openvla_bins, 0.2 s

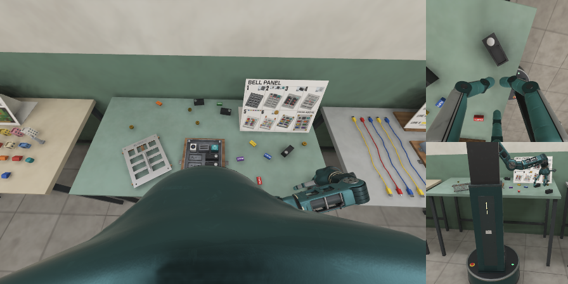R 462 201 716, 0 47 88, -37 82 -44, 56, tips 0 -14 153, 13 7 152, -69 40 153. Base. Head -7 62. Camera 1664, 0 -47 -88

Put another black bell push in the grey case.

128 128 128 128 128 128 97 128 128 128 128 128 128 128 128 128 128 128 128 128 128
